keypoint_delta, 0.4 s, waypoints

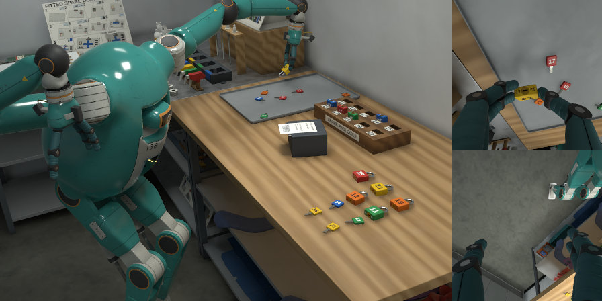R -396 564 1143, 0 100 0, 39 0 92, 126, tips 0 -75 146, 12 74 147, -12 74 147. L 203 720 2169, -18 98 -5, 4 -5 -100, 31, tips 0 25 145, 12 -21 146, -12 -25 147. Base. Camera 818, -3 45 89, 100 8 0

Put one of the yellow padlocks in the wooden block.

R500500499 L510500479499501518501499486t500493498i500503499m500508498 B500500500
